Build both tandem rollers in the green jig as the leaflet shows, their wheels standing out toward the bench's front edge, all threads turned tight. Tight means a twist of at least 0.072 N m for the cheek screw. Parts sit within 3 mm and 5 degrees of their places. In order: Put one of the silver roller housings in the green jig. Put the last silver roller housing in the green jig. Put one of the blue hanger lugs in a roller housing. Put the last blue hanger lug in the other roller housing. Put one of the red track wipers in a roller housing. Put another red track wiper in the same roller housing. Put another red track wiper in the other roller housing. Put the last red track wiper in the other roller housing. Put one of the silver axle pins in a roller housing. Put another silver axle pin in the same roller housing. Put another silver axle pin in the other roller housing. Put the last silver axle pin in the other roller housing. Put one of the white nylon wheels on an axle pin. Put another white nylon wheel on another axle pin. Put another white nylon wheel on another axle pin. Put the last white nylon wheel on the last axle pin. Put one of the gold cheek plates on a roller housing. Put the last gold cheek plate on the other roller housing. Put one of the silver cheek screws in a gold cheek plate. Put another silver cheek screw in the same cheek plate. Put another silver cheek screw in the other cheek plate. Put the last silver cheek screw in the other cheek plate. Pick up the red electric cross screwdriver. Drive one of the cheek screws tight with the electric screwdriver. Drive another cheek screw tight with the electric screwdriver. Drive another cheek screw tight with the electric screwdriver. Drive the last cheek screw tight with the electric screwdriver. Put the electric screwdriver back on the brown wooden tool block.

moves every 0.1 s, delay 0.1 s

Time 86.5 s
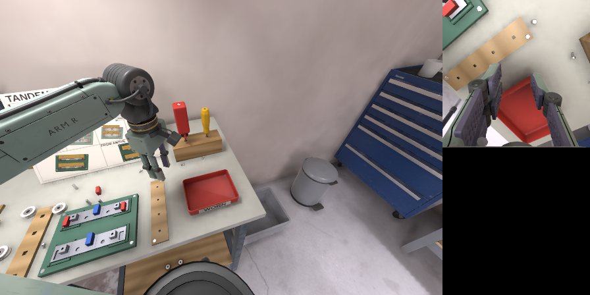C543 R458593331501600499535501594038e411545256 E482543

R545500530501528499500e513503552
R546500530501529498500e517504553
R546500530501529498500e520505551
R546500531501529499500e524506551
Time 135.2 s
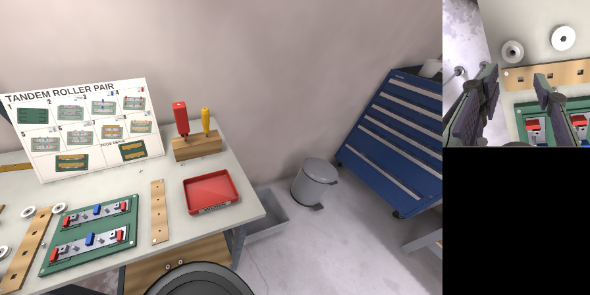C543 R371606267501600500483500599045e423559194 E482543

R489515496
hold
hold
hold
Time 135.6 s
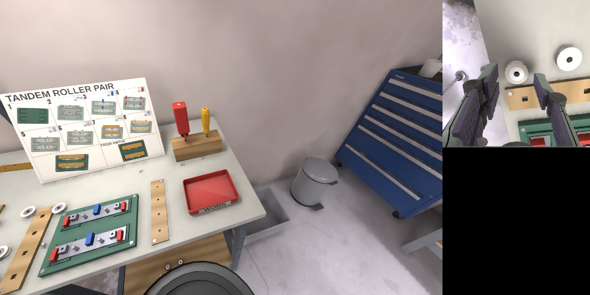C543 R368610265500600500484500599045e422562194 E482543

hold
R500507501499501500500
R500514501
R500517501
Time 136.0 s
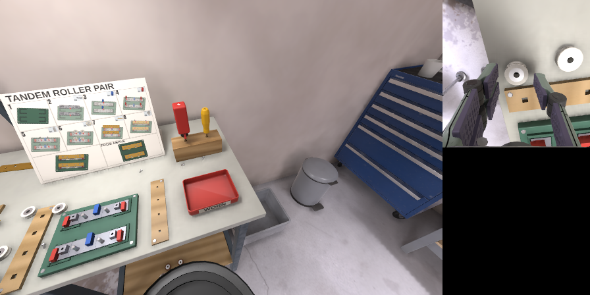C543 R368613266500600500485500599045e422563194 E482543

R499515500
R500509500
hold
R500500500
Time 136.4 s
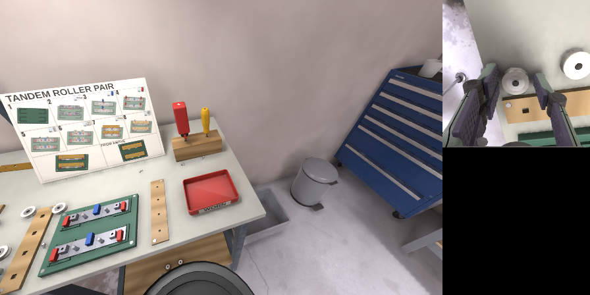C543 R368617266500600499485501599045e421565194 E482543

R500500500500500500479
hold
R500500500
hold
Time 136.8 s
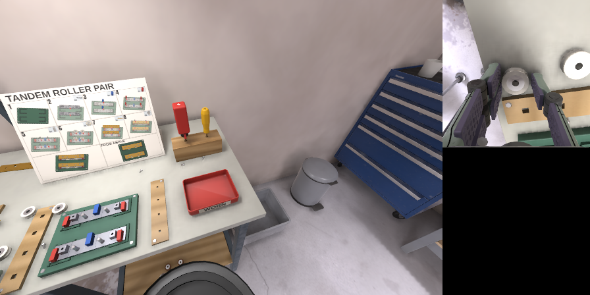C543 R368617266500600499485501599033e421565194 E482543

hold
hold
hold
hold
R502489503e501491501
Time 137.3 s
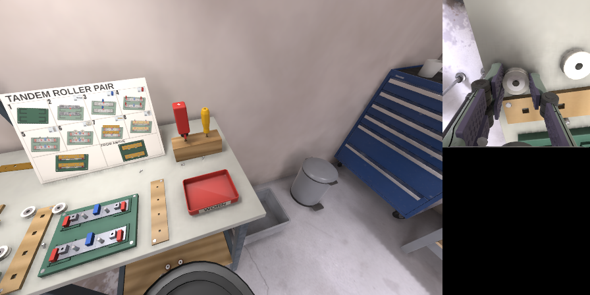C543 R368617266500600499485501599032e421565194 E482543

R506479507500499500500
R514478515500498500500
R521485523500497500500
R528489531500497500500e495489512
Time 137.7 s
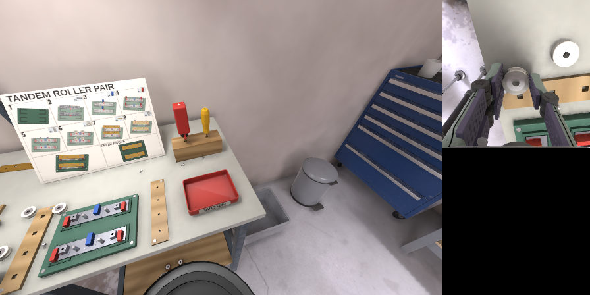C543 R372610270500600500483500599032e421561196 E482543

R533491536500496500500e494488514
R535493538500495500500e493489516
R534493538501495499500e492490519
R535493538501496499500e491490522
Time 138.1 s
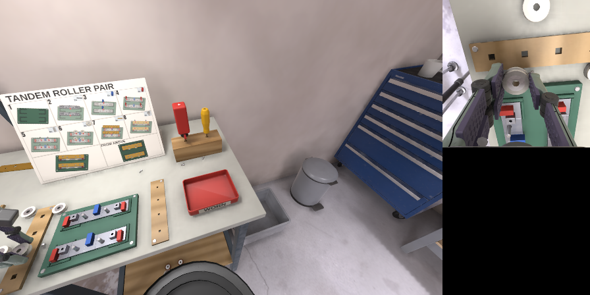C543 R384607283499600499478501598032e419557201 E482543

R533493536500496499500e491490523
R531495534500496500500e491491524
R526498528501496500500e493494520
R517503518e496496513
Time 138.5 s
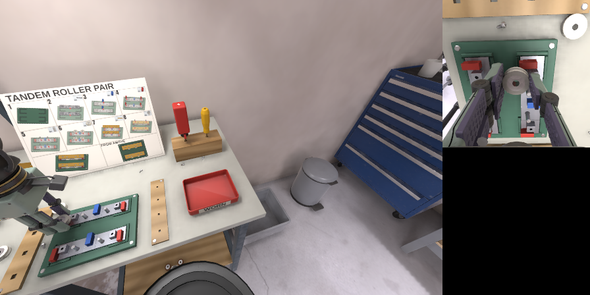C543 R399604299500600499472501596032e415552211 E482543

R509506510e497500507
R503505504
hold
hold
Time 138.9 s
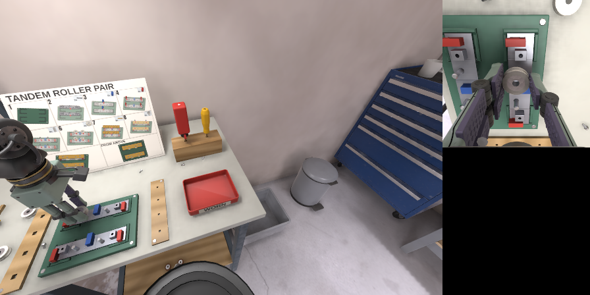C543 R404606304500600500470500595032e414552214 E482543

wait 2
R499501499500499500500
hold
R500504500
R500508500
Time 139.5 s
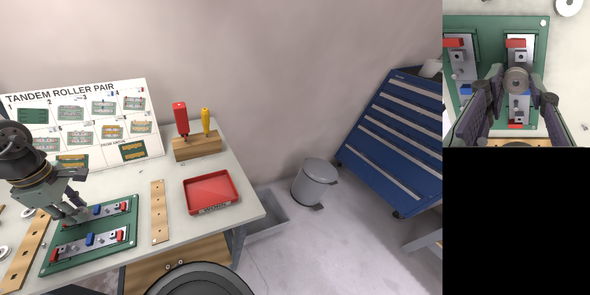C543 R403606304500600500469500595032e414552214 E482543

R500510500
R500510500
R500510500
R500509500500500500510
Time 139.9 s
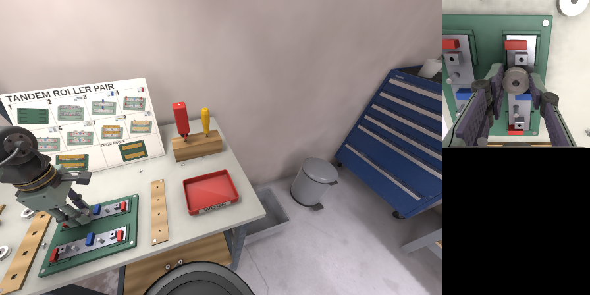C543 R403610304500600500469500595032e413554214 E482543

R500506500
hold
hold
hold
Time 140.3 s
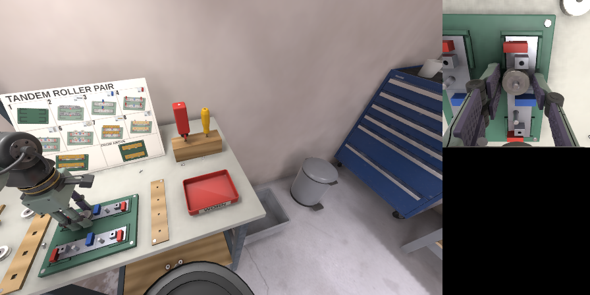C543 R403612304500600500469500595042e413555214 E482543

hold
R496489500500502500500
R490479501500504500500
R477481503500509500500e499495508
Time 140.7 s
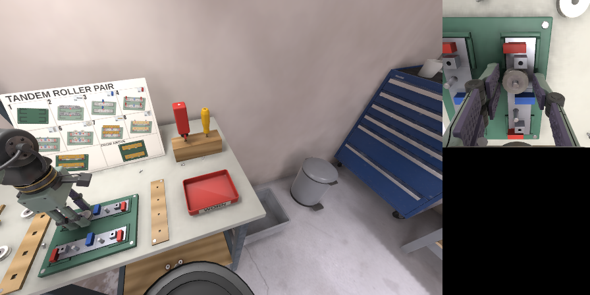C543 R402609304500600500471500596042e413555214 E482543

R464490504499515500500e495501513
R451496505499520500500e492507517
R446499506500522500503e490511520
R444500506500522500500e490510524
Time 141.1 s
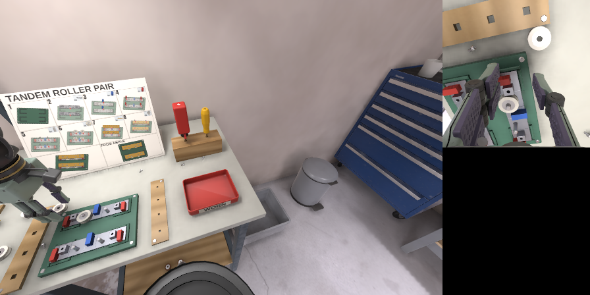C543 R386605306500600499494501600042e411555219 E482543

R444501506500522501500e491508526
R446502506500522501500e492507528
R451504506500520501500e493508528
R465511504500515501500e495508520
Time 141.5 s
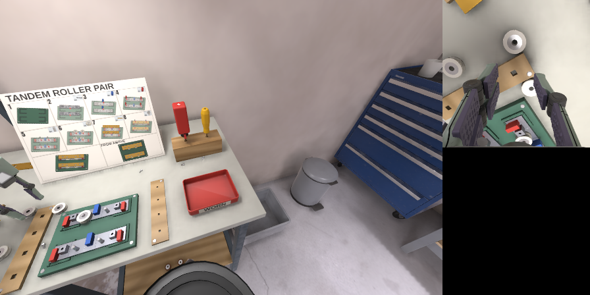C543 R361605309501600499528500596045e407559233 E482543

R480517502500509501500
R492512501
R497505500
hold
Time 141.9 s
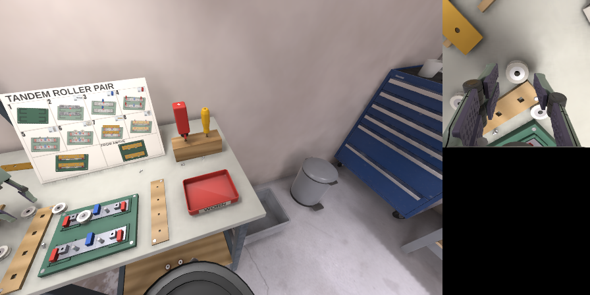C543 R355610309501600499536500593045e406562236 E482543

hold
R501507501501500501500
R502513502
R501516501
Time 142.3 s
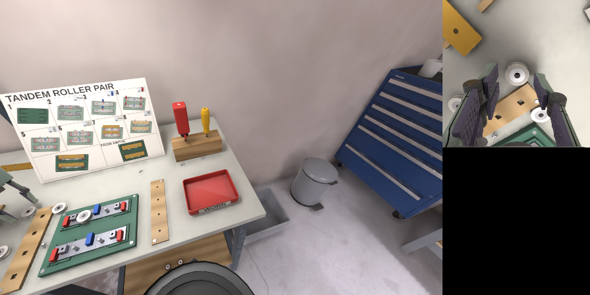C543 R355612309500600500536500593045e406563235 E482543

R500515501
R500509500
hold
hold
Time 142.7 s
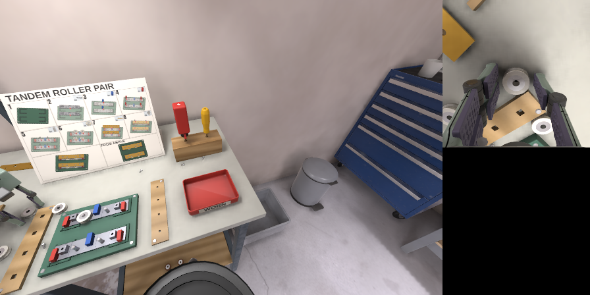C543 R356617310500600500536500593045e405566235 E482543

R500500501500500500479
hold
R500500500
hold
hold
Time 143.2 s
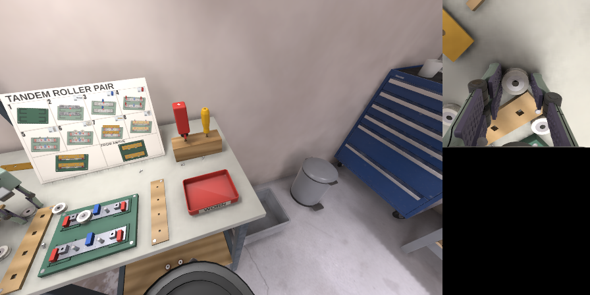C543 R356617310500600500536500593034e405566235 E482543

hold
hold
hold
R503489500500499500500
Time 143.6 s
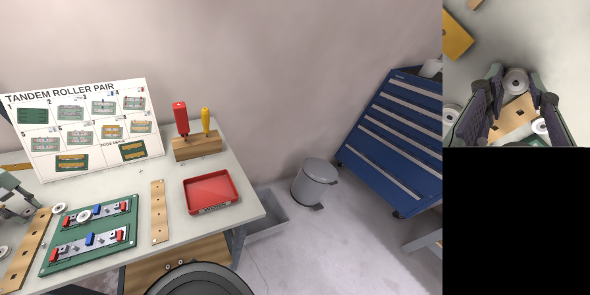C543 R356617310500600500536500593032e405566235 E482543

R508480500500498500500e503487497
R520479499500494500500e504485491
R531485499500490500500e505489484
R541490499500487500500e505492481
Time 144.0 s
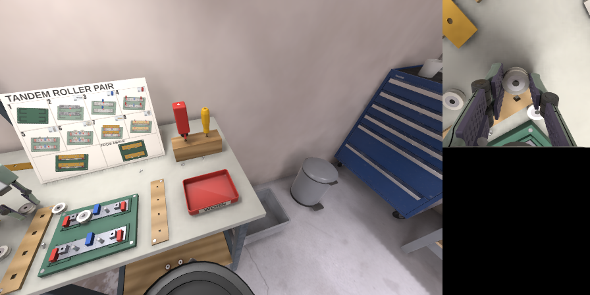C543 R360610310499600500532500595032e406562233 E482543

R548492499500485499500e506492480
R550494499500484499500e506492482
R551495499500484499500e507490483
R551494499500484499500e507490486
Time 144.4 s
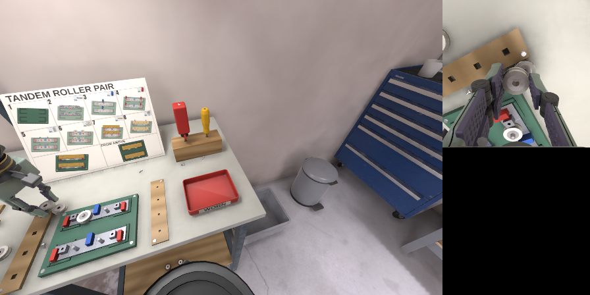C543 R378607309498600500512500599032e409558224 E482543

R551494499500484498500e506491489
R551494499500483498500e506489491
R549494499500484499500e507485492
R545496499500486499500
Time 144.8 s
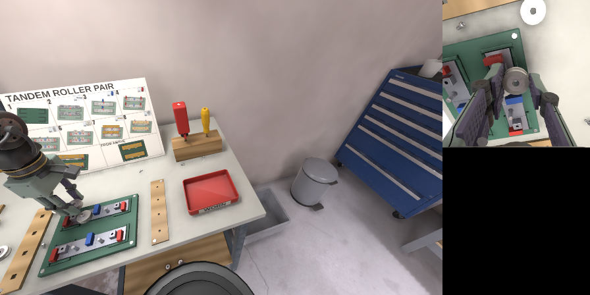C543 R400605309499600500488500599032e411553219 E482543

R537499500500488499500
R524504500500492499500
R512506500501496499500
R505505500501498499500
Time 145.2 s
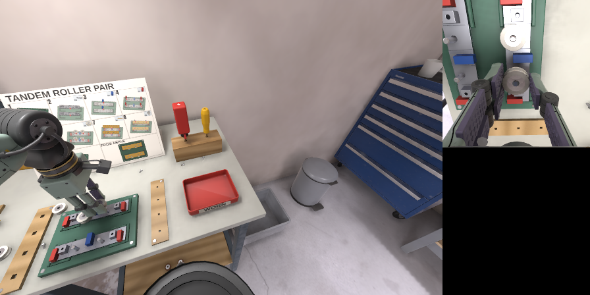C543 R415604308499600500471500596032e413549218 E482543

hold
hold
hold
hold
R499502501499500500500
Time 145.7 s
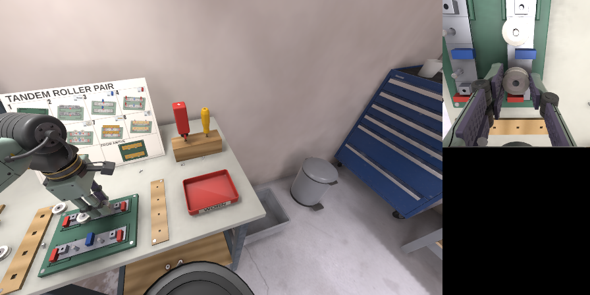C543 R417605308500600501469499595032e413550218 E482543

R499505501
R500508500
R500509500
R500510500
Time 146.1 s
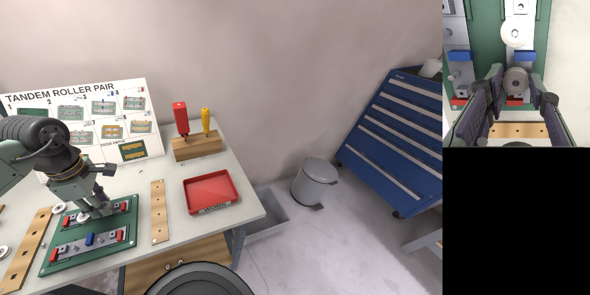C543 R417608308500600500469500595032e413551218 E482543

R500510500
R500509500500501500510
R500506500
hold
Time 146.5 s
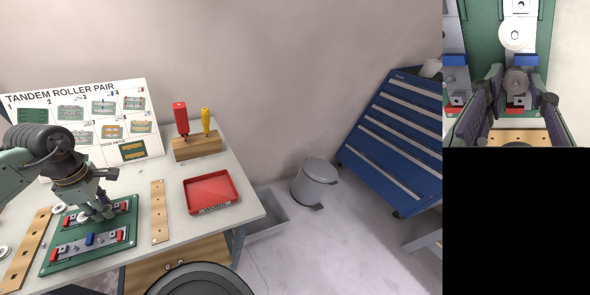C543 R417612308500600500470500595037e412553218 E482543

hold
hold
hold
R496489498500501500500e503493497
R490479495500503500500e505491495
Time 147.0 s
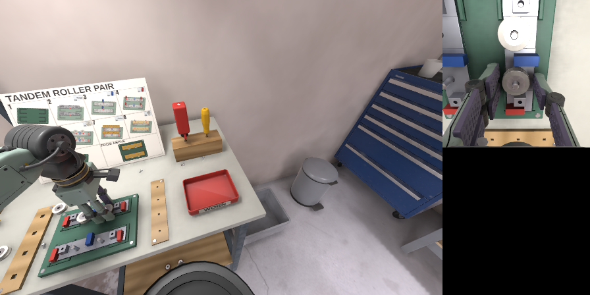C543 R417612308500600500470500596042e412552218 E482543

R477480489500507500500e505497490
R465488484500512500500e503506487
R455496480500516500500e502512485
R450499478500517500503e501513487
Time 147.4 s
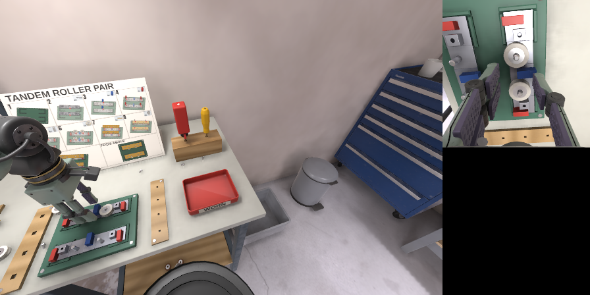C543 R405605303500600500483500599042e414554213 E482543

R447500476500518500500e500513491
R448500477500518501500e500511493
R448501476499518501500e499510496
R447501476499518501500e498508500
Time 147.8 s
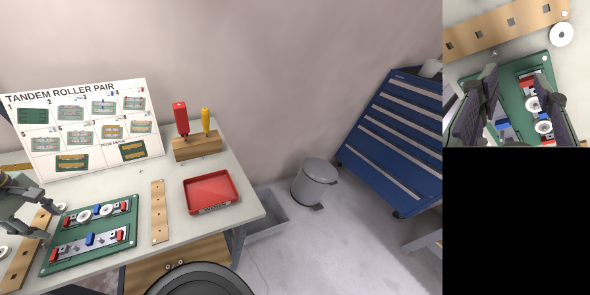C543 R386605295501600500506500600045e414558210 E482543

R449501477499518501500e497507503
R454503480500516501500e497506504
R467510486500512501500
R481517492500507501500
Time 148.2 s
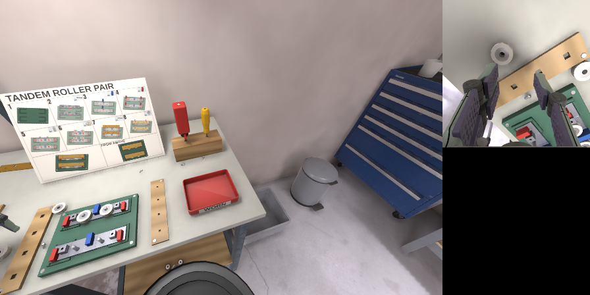C543 R365605285501600500531500595045e413561211 E482543

R493513498
hold
R500500500
hold
